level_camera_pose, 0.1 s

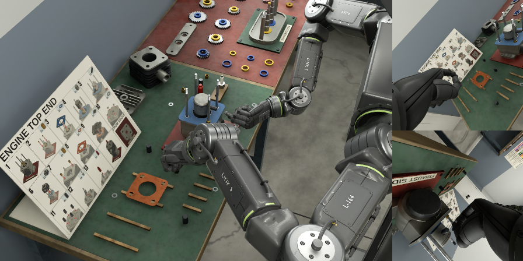R 100 1013 1023, -93 -1 37, -37 17 -91, 0, tips 20 39 68, 14 43 105, 5 36 65, -8 34 56, -19 32 52. L -28 883 704, 0 100 -1, 80 -1 -61, 0, tips 28 -65 79, 24 -92 102, 5 -34 54, -8 -32 49, -18 -32 46. Base. Camera 1954, 0 73 68, 100 -1 0
R525753506407499537463517409000t500500500i500500500m500500500r500500500l500500500 L493721426500600499580499439000t500500500i500500500m500500500r500500500l500500500 B500500500

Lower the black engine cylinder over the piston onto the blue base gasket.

R523753506t498498500i501498499m500501498r500500499l500501498 Li500499500r500501500
